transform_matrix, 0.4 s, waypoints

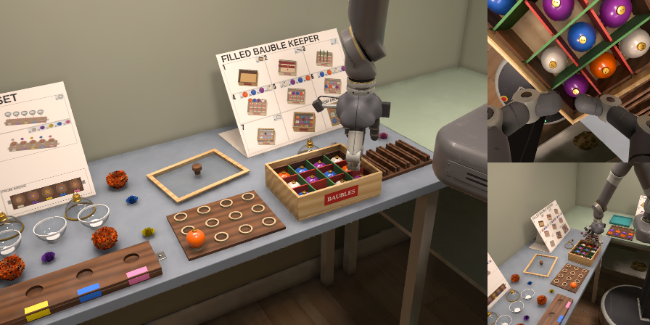R 411 36 891, -1 2 -100, 55 -84 -2, 13, tips 0 -19 158, 30 125 157, 0 17 160, -30 124 157. Base. Camera -213 811 1455, 70 -51 -49, -62 -78 -7
matrix: 0.835 0.550 -0.007 0.411 0.550 -0.835 0.017 0.036 0.004 -0.018 -1.000 0.891; gripper: 0.013; thumb: 0.000 -0.019 0.158; index: 0.030 0.125 0.157; middle: 0.000 0.017 0.160; ring: -0.030 0.124 0.157
base: 0.000 0.000 0.000

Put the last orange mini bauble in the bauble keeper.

matrix: 0.476 0.879 -0.013 0.444 0.879 -0.476 0.005 0.179 -0.002 -0.014 -1.000 0.901; index: 0.030 0.124 0.157
